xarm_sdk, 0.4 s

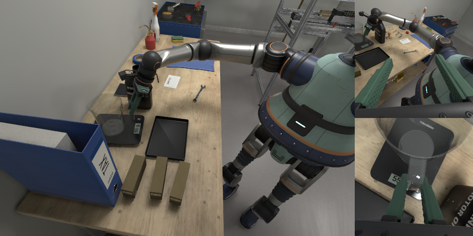R 592 -464 106, 41 -12 -91, -26 -97 1, 22. L 301 106 463, -13 -94 -33, -93 1 36, 80. Camera 780 71 626, -44 -54 -72, -81 59 6
right.set_servo_cartesian([592.0, -464.4, 106.3, 179.2, -25.0, -14.6])
right.set_gripper_position(232)
left.set_servo_cartesian([301.3, 105.8, 463.1, 132.0, -61.0, -46.3])
left.set_gripper_position(850)

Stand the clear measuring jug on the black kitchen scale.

right.set_servo_cartesian([592.1, -464.4, 106.3, 179.2, -25.0, -14.6])
right.set_gripper_position(573)
left.set_servo_cartesian([301.3, 105.8, 463.2, 132.0, -61.0, -46.3])
